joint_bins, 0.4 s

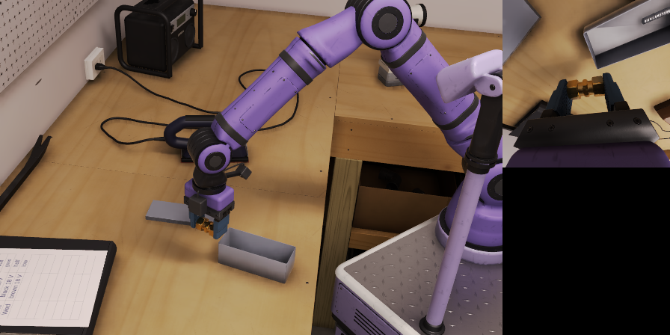R joints -52 38 16 97 -13 47 -35, 516 507 102, -1 0 -100, -94 -33 1, 51. Camera -393 1103 986, 66 -51 -56, -59 -81 5

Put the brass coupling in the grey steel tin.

132 109 134 170 125 105 103 113
